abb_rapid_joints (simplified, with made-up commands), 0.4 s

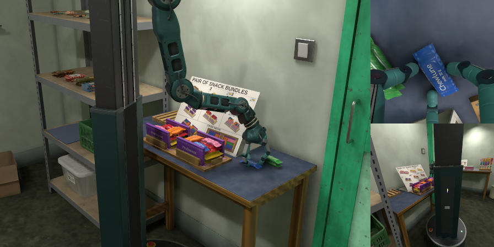R joints -36 4 73 -29 -45 -134, 398 183 17, 0 -1 -100, -100 -7 0, 51, tips 0 -33 152, 30 17 152, -30 17 152. Torso joints 824. Base. Camera 614 -1328 730, -30 89 -34, 95 32 1
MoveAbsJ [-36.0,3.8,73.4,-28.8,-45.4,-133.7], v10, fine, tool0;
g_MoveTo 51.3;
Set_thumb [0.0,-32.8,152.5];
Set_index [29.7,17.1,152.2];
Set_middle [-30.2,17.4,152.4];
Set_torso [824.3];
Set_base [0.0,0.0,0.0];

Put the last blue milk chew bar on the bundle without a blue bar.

MoveAbsJ [-36.0,4.0,72.4,-29.2,-44.6,-133.0], v10, fine, tool0;
g_MoveTo 27.4;
Set_thumb [0.0,-20.3,152.6];
Set_index [20.1,11.9,152.4];
Set_middle [-20.6,12.2,152.4];
Set_base [0.0,-0.1,0.0];
